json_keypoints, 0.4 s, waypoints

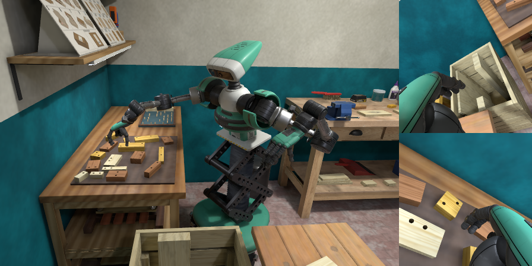R 657 -213 82, -1 0 -100, 70 -71 -1, 65, tips 15 7 124, 24 86 125, 7 87 125, -10 40 66, -21 39 60. L 294 494 200, 1 0 -100, -95 31 -2, 96, tips 15 12 123, 21 -106 124, 4 -106 125, -13 -107 122, -28 -104 102. Base. Camera 1024 1011 649, -54 -75 -38, -82 57 3
{"right": {"points": [658.3, -212.6, 202.1, 627.0, -182.8, 82.3, 686.7, -243.2, 81.9], "thumb": [15.4, 6.7, 124.4], "index": [24.1, 86.1, 125.3], "middle": [6.8, 87.2, 125.5], "ring": [-9.7, 39.9, 66.1], "little": [-21.1, 38.9, 59.5]}, "left": {"points": [292.3, 494.3, 320.2, 238.8, 511.7, 199.3, 349.3, 476.2, 201.1], "thumb": [15.1, 12.0, 123.1], "index": [21.1, -105.7, 124.2], "middle": [4.0, -106.2, 125.3], "ring": [-12.5, -106.9, 121.5], "little": [-28.1, -104.4, 102.2]}, "base": [0.0, 0.0, 0.000]}

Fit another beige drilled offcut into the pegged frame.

{"right": {"points": [712.2, -157.0, 186.6, 678.2, -130.7, 66.8, 745.4, -183.0, 66.5], "thumb": [15.4, 6.6, 124.4], "index": [24.1, 86.3, 125.3], "middle": [6.8, 87.3, 125.5], "ring": [-9.7, 40.4, 65.8], "little": [-20.8, 38.8, 59.6]}, "left": {"points": [292.3, 494.5, 320.0, 238.8, 511.7, 199.2, 349.3, 476.2, 200.9]}, "base": [-0.1, -0.1, 0.000]}
